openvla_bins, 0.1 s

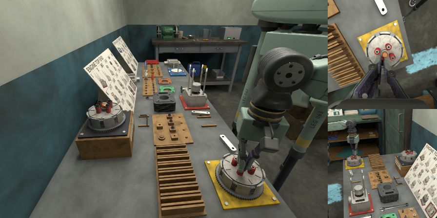R 211 139 409, -1 86 51, 96 15 -24, 5. Base. Camera 431, 1 -86 -51

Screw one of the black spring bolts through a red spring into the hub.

128 128 128 128 166 151 0 128 128 128
